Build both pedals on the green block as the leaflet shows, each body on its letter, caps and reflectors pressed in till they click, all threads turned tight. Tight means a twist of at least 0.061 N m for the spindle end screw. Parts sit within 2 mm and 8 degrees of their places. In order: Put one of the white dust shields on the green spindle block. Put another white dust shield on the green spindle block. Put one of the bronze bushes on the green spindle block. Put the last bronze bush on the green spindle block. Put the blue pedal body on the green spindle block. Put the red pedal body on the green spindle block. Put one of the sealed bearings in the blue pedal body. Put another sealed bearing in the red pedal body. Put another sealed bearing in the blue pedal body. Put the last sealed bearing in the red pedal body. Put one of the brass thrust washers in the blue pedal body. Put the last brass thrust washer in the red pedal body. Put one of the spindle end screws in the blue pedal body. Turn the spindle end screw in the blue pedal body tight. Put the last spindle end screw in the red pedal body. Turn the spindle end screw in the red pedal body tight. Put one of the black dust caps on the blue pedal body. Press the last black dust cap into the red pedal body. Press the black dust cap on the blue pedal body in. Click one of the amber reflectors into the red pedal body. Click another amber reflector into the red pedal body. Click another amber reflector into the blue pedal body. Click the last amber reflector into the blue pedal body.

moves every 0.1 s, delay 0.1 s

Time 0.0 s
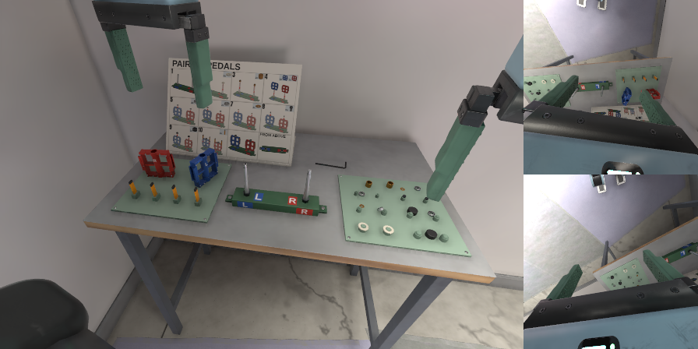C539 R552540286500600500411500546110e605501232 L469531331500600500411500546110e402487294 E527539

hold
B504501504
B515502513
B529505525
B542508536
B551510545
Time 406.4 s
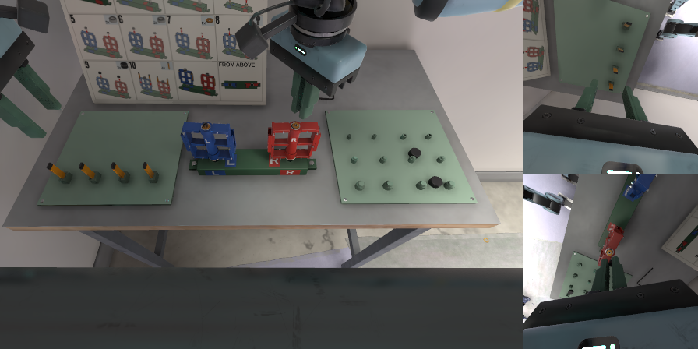C560 R515575322500600501436499577007e588513296 L419571315499600500500500400045e365529262 E500560

R498504497
R497503497
R497504498
R498504498
R499503498
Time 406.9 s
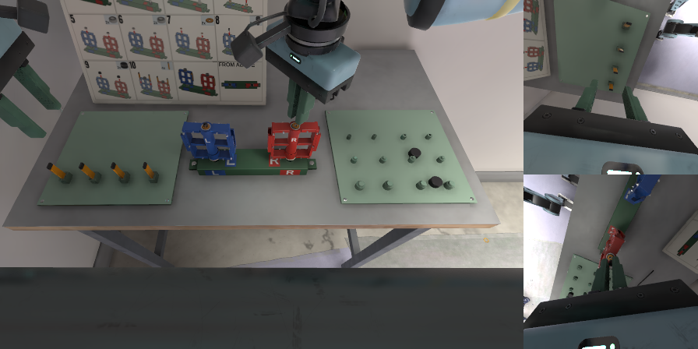C560 R514577321500600501436499577007e587514296 L419571315499600500500500400045e365529262 E500560

R499503499
R499503500
R500503500
R500503500
R500503500
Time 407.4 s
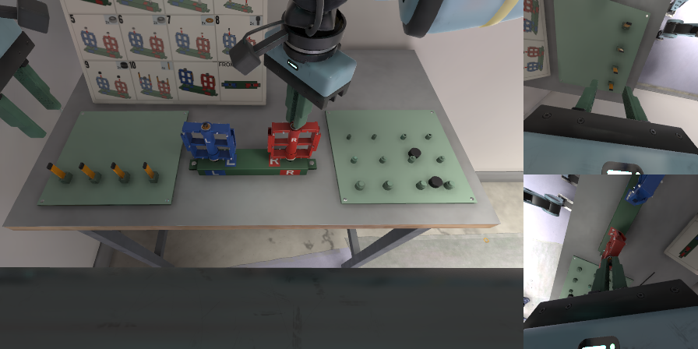C560 R513579321500600501436500577007e587514297 L419571315499600500500500400045e365529262 E500560

R500503500
R500503500
R500503500
R500500500
hold
hold
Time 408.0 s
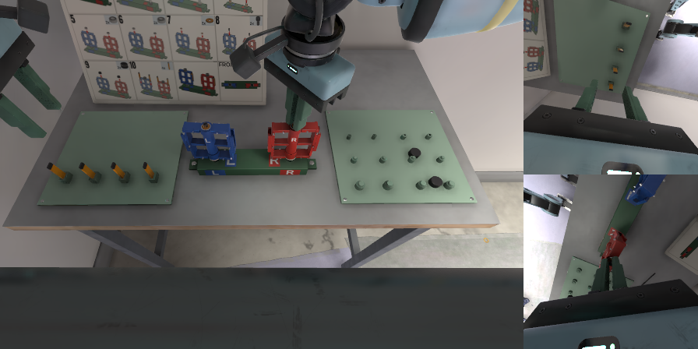C560 R513580321500600501436499577007e587515297 L419571315499600500500500400045e365529262 E500560

hold
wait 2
R500500501499522500500
R500500501499544500500
R500500500500552500500e497491498
R500500500500553500500
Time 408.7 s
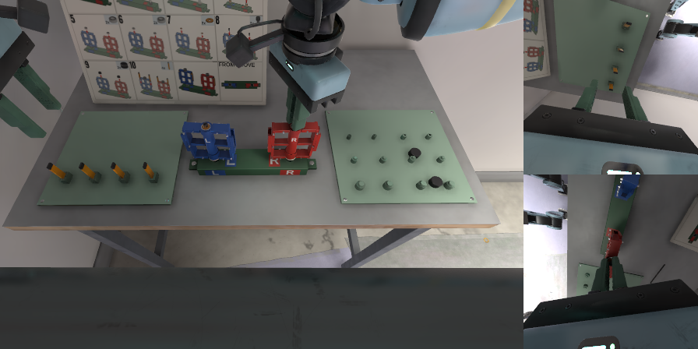C560 R513580321500600500463500593007e586514297 L419571315499600500500500400045e365529262 E500560

R500500500500553500500
R500500499500553500500e497489497
R500500499500553500500
R500500499500553500500
R500500498499553500500e496488496
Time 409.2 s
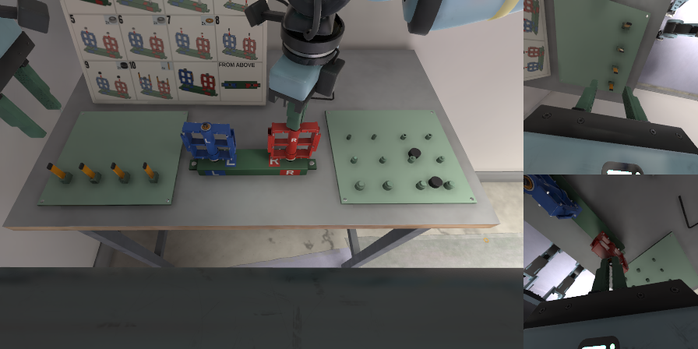C560 R513580321500600501558499582007e585509295 L419571315499600500500500400045e365529262 E500560

R500500498499553500500
R499500498499552500500
R499500498499552500500
R499500498500553500500e494486495
R498500498500553500500
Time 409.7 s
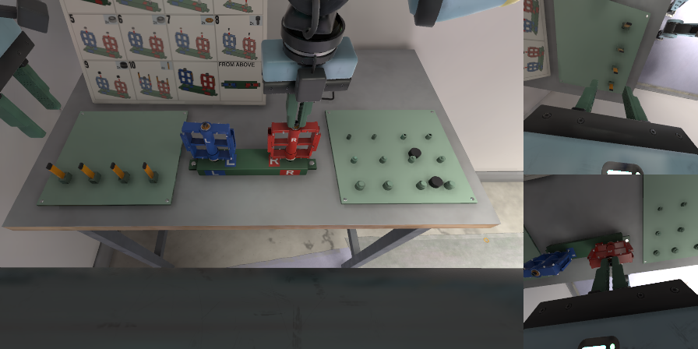C560 R514580321500600501600500496007e583503293 L419571315499600500500500400045e365529262 E500560

R498500498499553501500
R498500498499553501500
R497500498499553501500e490484493
R497500498500553500500
R497500498500553500500
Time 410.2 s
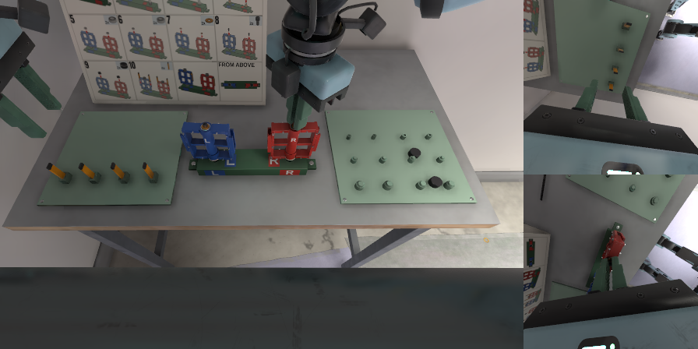C560 R514580321500600500551500414007e578496290 L419571315499600500500500400045e365529262 E500560

R497500498500549501500
R497500499500530501500
R497500499499511501500
hold
hold
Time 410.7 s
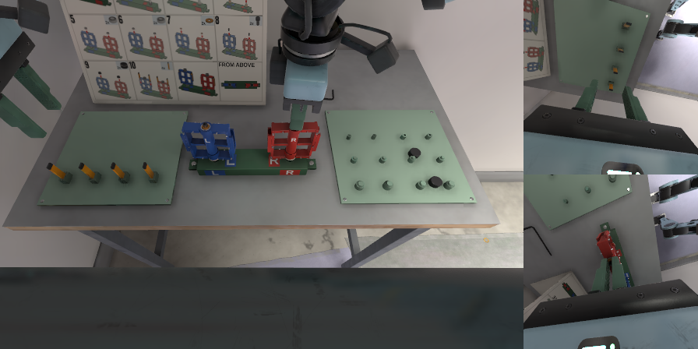C560 R514580321501600501486501401007e574490288 L419571315499600500500500400045e365529262 E500560

R499500500500500500500
hold
hold
hold
R500500500500500500500
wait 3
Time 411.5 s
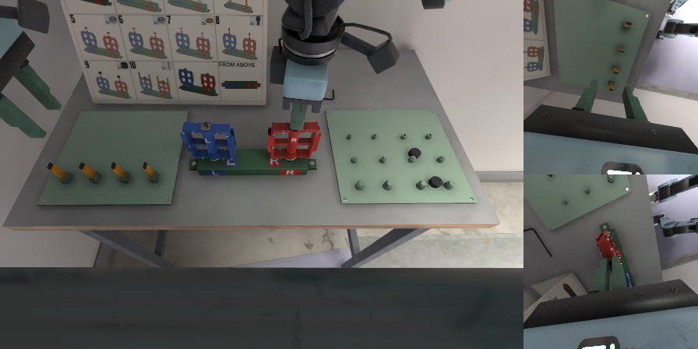C560 R514580321501600500485500401007e574490288 L419571315499600500500500400045e365529262 E500560

R499500500500495501510
R498501500500474501507e514517509
R498501499500452501500
R499502500500443500500
R500501500500442500500
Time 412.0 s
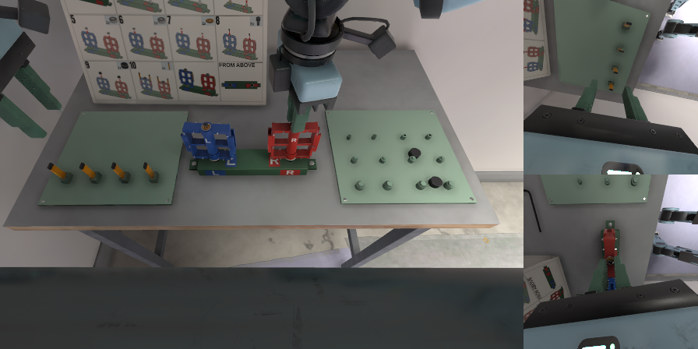C560 R514581321500600500532500405014e578496290 L419571315499600500500500400045e365530262 E500560

R500501500500442500500
R500501500500441500500
R500501500501441500500e505512504
R500500500501441500500
R500500500500441500500
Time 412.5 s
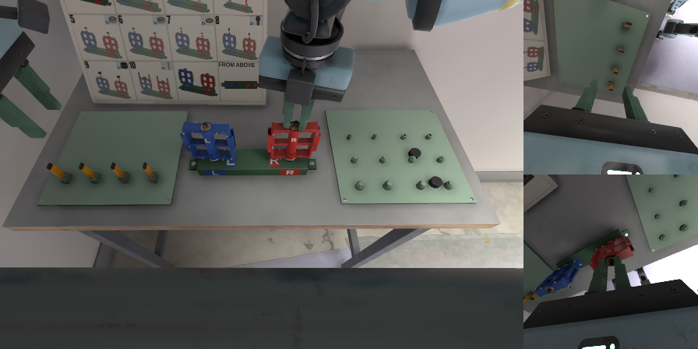C560 R513581321500600501599500486014e583504294 L419571315499600500500500400045e365529262 E500560

R500500500500441500500e503511504
R500501500500442500500
R500500500500442500500
R500500500500441500500
R500500500500441500500e502508502
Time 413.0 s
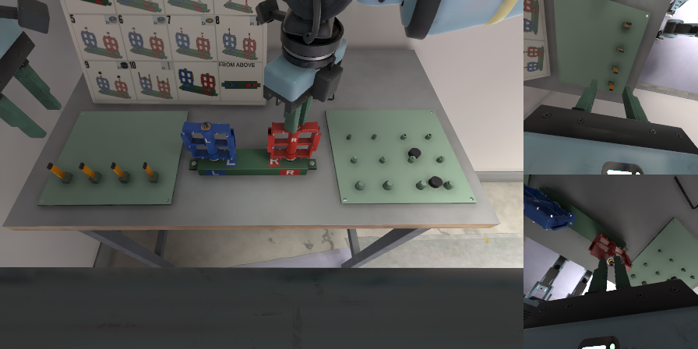C560 R513581321500600500558500582014e585511296 L419571315499600500500500400045e365529262 E500560

R500500500500441500500
R500500500501441500500
R500500500501441500500e502508502
R501501500500441499500
R500500500500441500500
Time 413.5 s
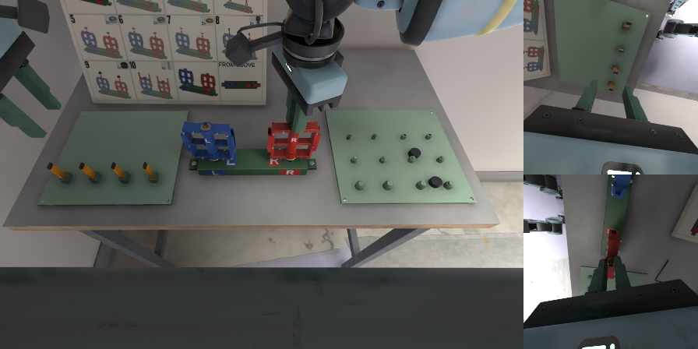C560 R513581321500600501453499588014e587516297 L419571315499600500500500400045e365530262 E500560

R500501500500442500500e500508502
R500500500500442500500
R500500500500441499500
R500500500500441499500e501506501
R500500501500449500486
